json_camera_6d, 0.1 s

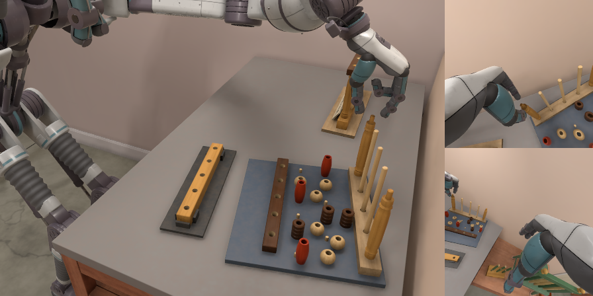R -195 -145 412, 0 82 57, 89 26 -38, 119, tips 21 -14 152, 30 130 154, 6 130 155. L 329 -88 842, -1 83 56, -97 -15 21, 17, tips 21 -32 153, 23 -84 155, 8 -54 93. Base. Camera 627, 0 -82 -57
{"right": {"position": [-0.195, -0.145, 0.412], "rotation": [0.464, -0.504, 0.729, 0.886, 0.264, -0.382], "gripper": 0.119, "thumb": [0.021, -0.014, 0.152], "index": [0.030, 0.130, 0.154], "middle": [0.006, 0.130, 0.155]}, "left": {"position": [0.329, -0.088, 0.842], "rotation": [-0.257, 0.538, -0.803, -0.966, -0.150, 0.209], "gripper": 0.017, "thumb": [0.021, -0.032, 0.153], "index": [0.023, -0.084, 0.155], "middle": [0.008, -0.054, 0.093]}, "base": [0.000, 0.000, 0.000]}

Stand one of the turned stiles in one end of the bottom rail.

{"right": {"position": [-0.195, -0.145, 0.412], "rotation": [0.464, -0.504, 0.729, 0.886, 0.264, -0.382], "gripper": 0.119, "thumb": [0.021, -0.014, 0.152], "index": [0.030, 0.130, 0.154], "middle": [0.006, 0.130, 0.155]}, "left": {"position": [0.331, -0.068, 0.857], "rotation": [-0.257, 0.537, -0.803, -0.966, -0.148, 0.210], "gripper": 0.014, "thumb": [0.021, -0.035, 0.153], "index": [0.023, -0.081, 0.155], "middle": [0.008, -0.054, 0.092]}, "base": [0.000, 0.000, 0.000]}
